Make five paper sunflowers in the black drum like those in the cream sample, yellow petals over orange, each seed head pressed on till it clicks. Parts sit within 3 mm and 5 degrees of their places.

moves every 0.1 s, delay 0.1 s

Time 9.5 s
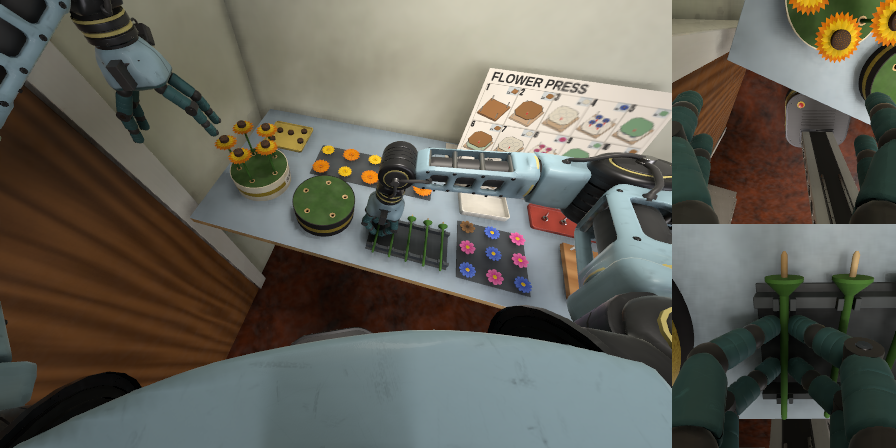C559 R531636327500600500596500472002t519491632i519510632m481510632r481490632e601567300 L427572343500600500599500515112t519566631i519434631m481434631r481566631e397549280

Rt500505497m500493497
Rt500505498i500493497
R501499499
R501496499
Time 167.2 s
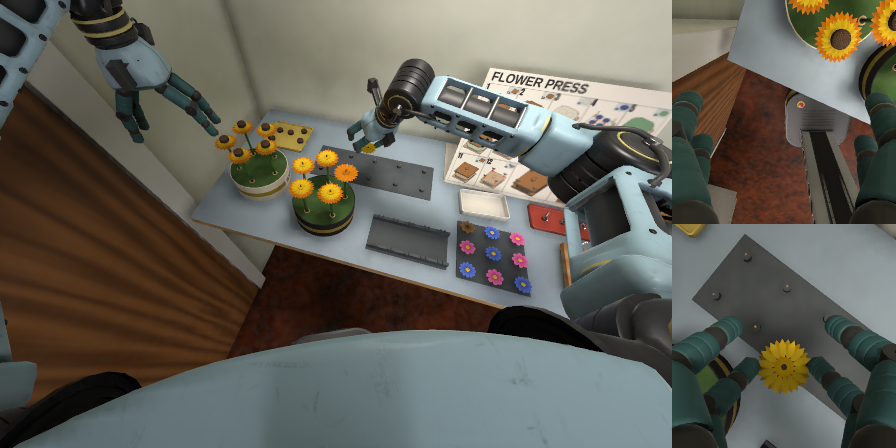C559 R521604373482586548593500536058t519463631i519537631m481527632r481473632e596562305 L427572343500600500599500515112t519566631i519434631m481434631r481566631e397549280

R459469452499519500500
R465476461500517500500
R473483471500513500500
R484490482
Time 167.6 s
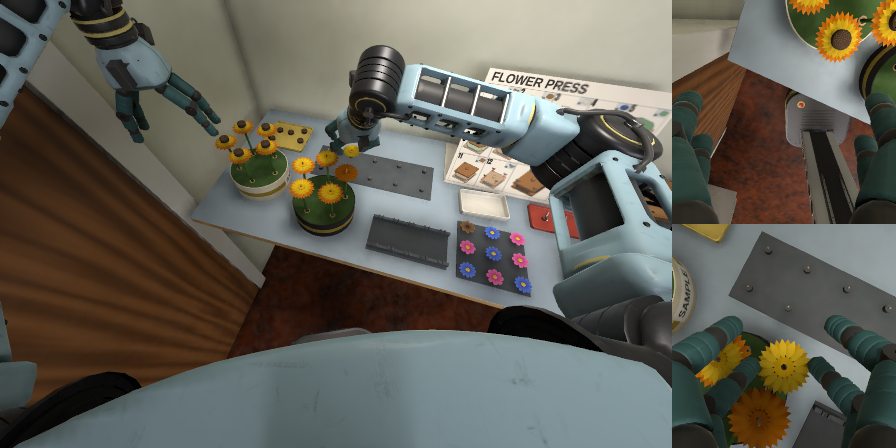C559 R510594359491586551599500517058t519463631i519537631m481527632r481473632e588559309 L427572343500600500599500515112t519566631i519434631m481434631r481566631e397549280

hold
hold
hold
hold
R501500490
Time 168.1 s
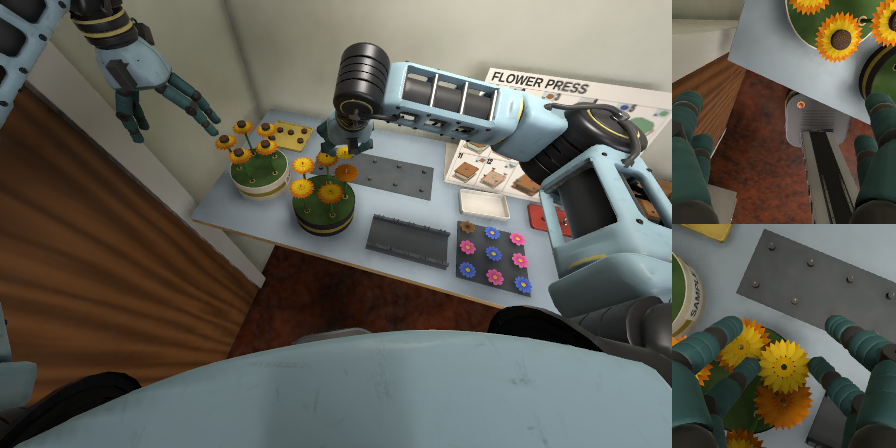C559 R507593356494586551599500512058t519463631i519537631m481527632r481473632e584558311 L427572343500600500599500515112t519566631i519434631m481434631r481566631e397549280

R502500482
R503501476
R503502476
R502504480
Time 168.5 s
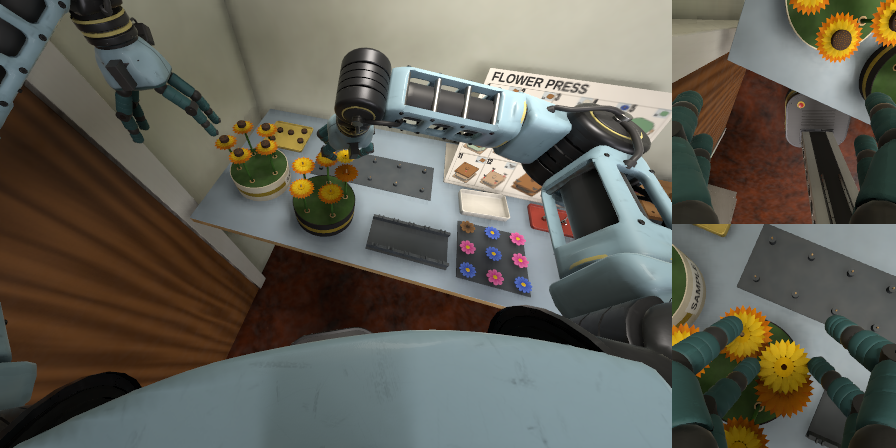C559 R507593352493586551599500513058t519463631i519537631m481527632r481473632e585558311 L427572343500600500599500515112t519566631i519434631m481434631r481566631e397549280

R502505486
R501506492499500499500
R501507495
R501507497
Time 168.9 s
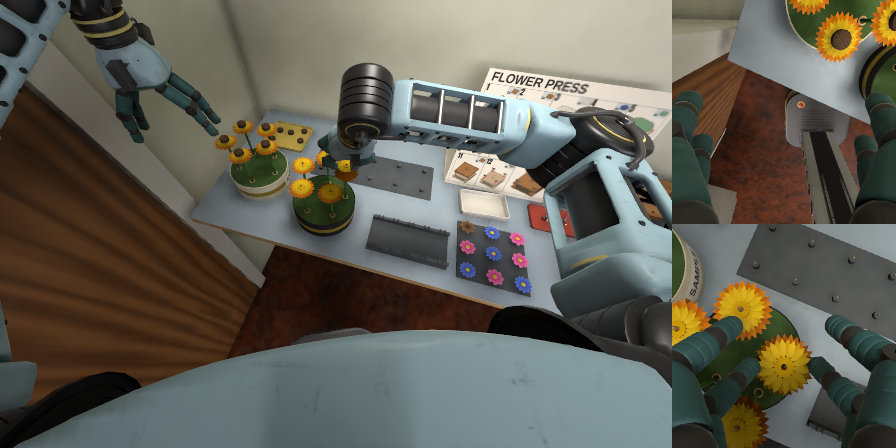C559 R508594347494586551599500513058t519463631i519537631m481527632r481473632e586559310 L427572343500600500599500515112t519566631i519434631m481434631r481566631e397549280

R501507498
R501506499
R501505499
hold
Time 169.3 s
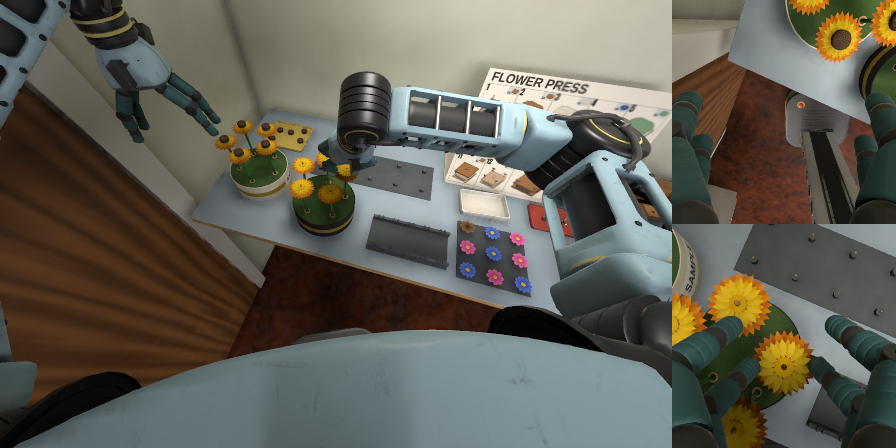C559 R508597347494586551599500513058t519463631i519537631m481527632r481473632e586560310 L427572343500600500599500515112t519566631i519434631m481434631r481566631e397549280

hold
hold
Rm500509500r500491500
Rm500510501r500490501
Rm500510501r500490501
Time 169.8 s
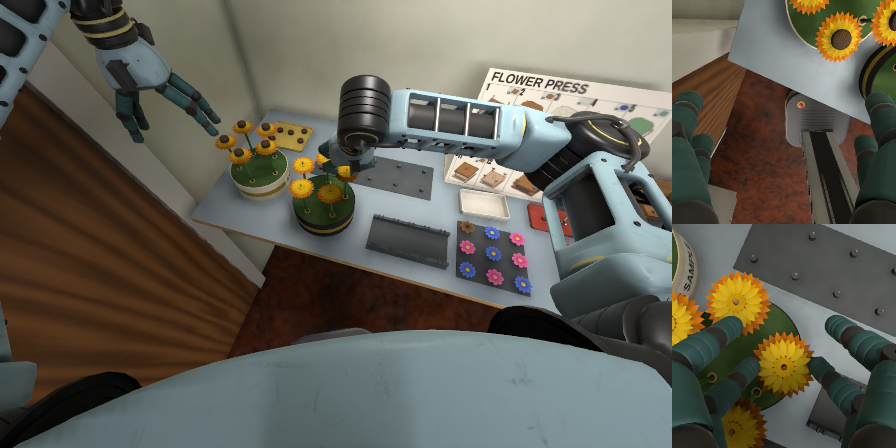C559 R508597347494586550599500513058t519463631i519537631m481528632r481472632e586560310 L427572343500600500599500515112t519566631i519434631m481434631r481566631e397549280

Rm500509500r500490500
Rm500503499r500496499
Rr500500499
Rm500499499r500502499
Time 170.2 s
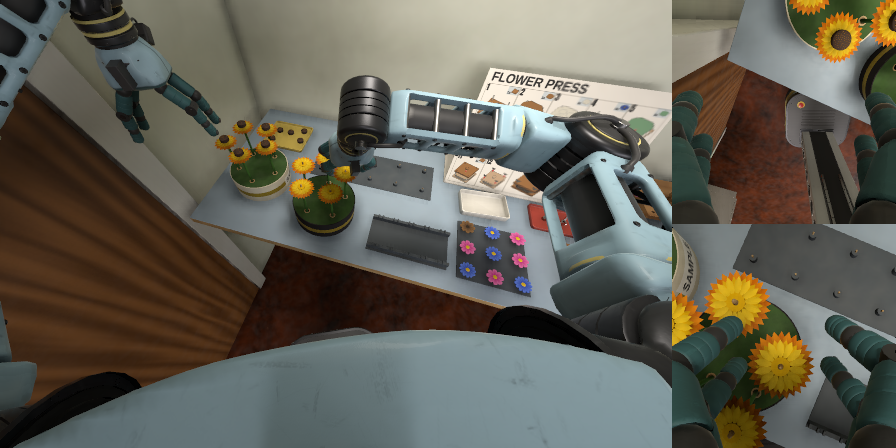C559 R508597347494586550599500513058t519463631i519537631m481538633r481461632e586560310 L427572343500600500599500515112t519566631i519434631m481434631r481566631e397549280

Rm500499499r500502499
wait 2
R500495499
R500488499
R500477499
R501467499
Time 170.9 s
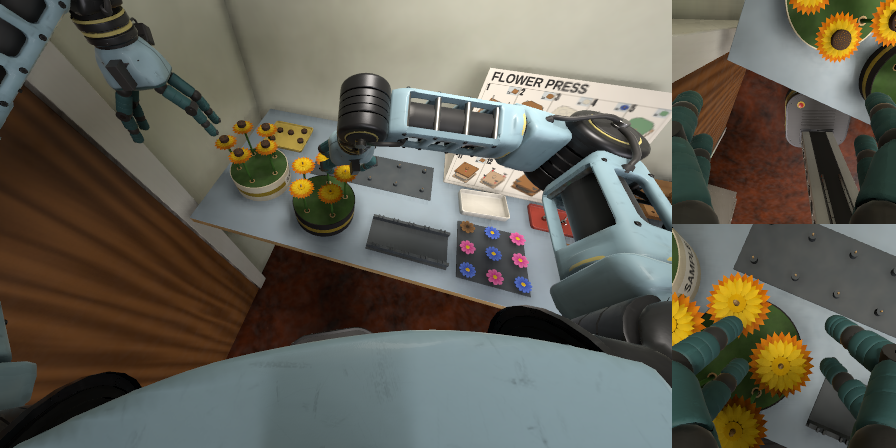C559 R508596347494586551599500513058t519463631i519537631m481537631r481463631e586559310 L427572343500600500599500515112t519566631i519434631m481434631r481566631e397549280

R500465499
R500469498
R500479498
hold
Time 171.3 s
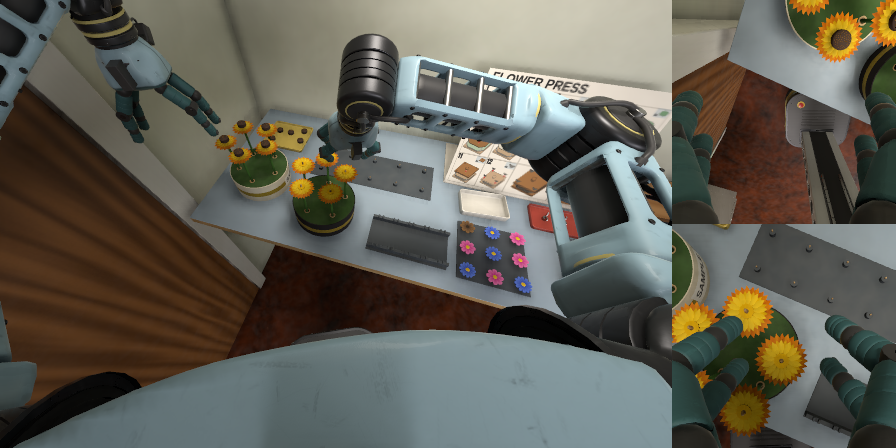C559 R508586347494586550599500513058t519463631i519537631m481537631r481463631e585555311 L427572343500600500599500515112t519566631i519434631m481434631r481566631e397549280

hold
hold
hold
hold
hold
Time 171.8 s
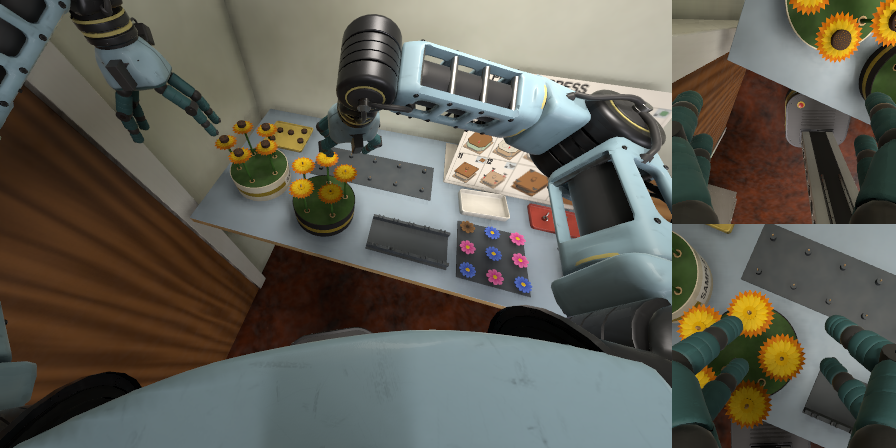C559 R508584347494586550599500513058t519463631i519537631m481537631r481463631e585554311 L427572343500600500599500515112t519566631i519434631m481434631r481566631e397549280

hold
R501499500
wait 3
R501500499 B500500499
B503501492
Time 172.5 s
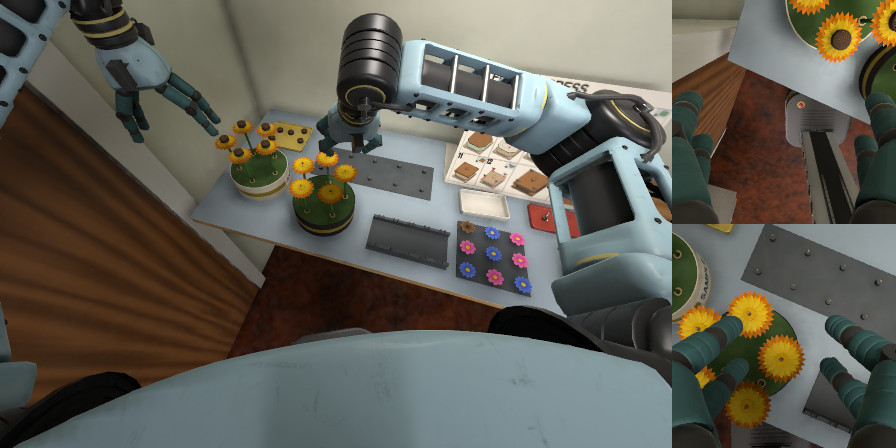C559 R508584347494586550599500513058t519463631i519537631m481537631r481463631e585554311 L427572343500600500599500515112t519566631i519434631m481434631r481566631e397549280

B509503479
B516506464
B523508451
B528509440
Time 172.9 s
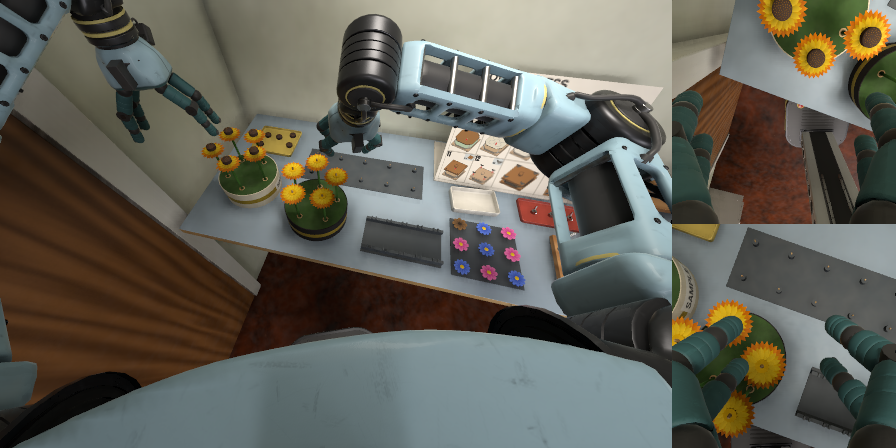C559 R511580348495586551599500510058t519463631i519537631m481537631r481463631e586550311 L430568346500600500599500513112t519566631i519434631m481434631r481566631e399545281

B531509433
B532510428
B533510427
B532510429
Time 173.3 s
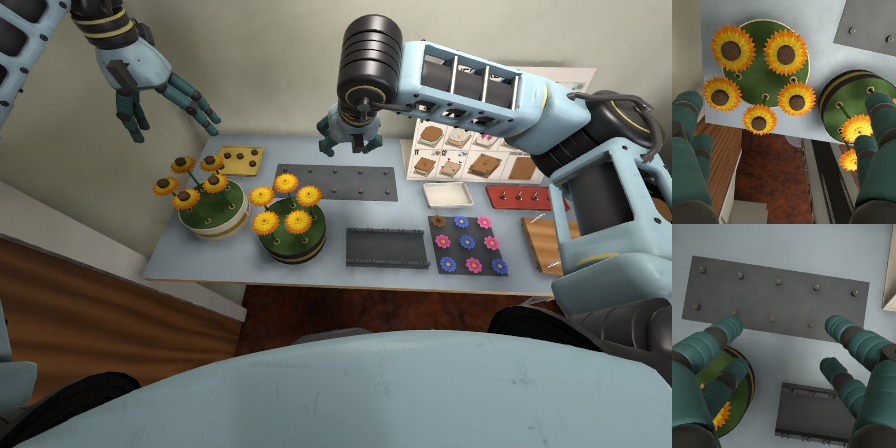C560 R509578350496586551600499509058t519463631i519537631m481537631r481463631e583548312 L428566349500600500599500512112t519566631i519434631m481434631r481566631e396542282

B529509435
B525508444
B520506456
B513504470
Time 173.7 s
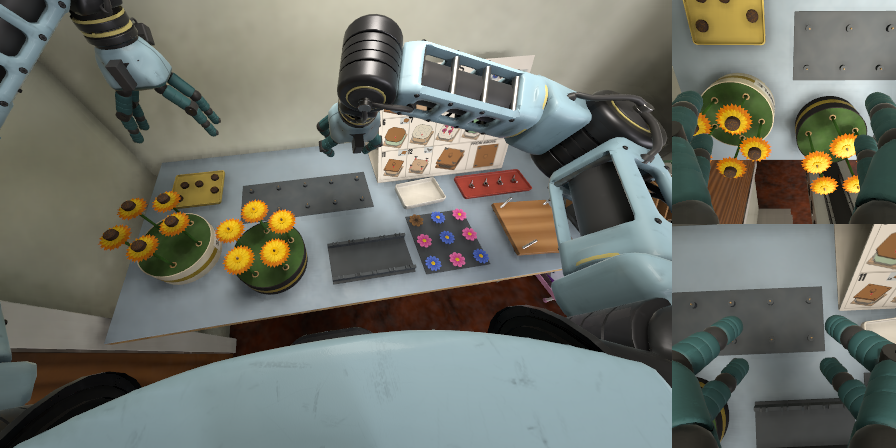C561 R508579346495586550599500511058t519463631i519537631m481537631r481463631e584549309 L427568344500600500599500513112t519566631i519434631m481434631r481566631e396544278

B506502485
hold
hold
hold
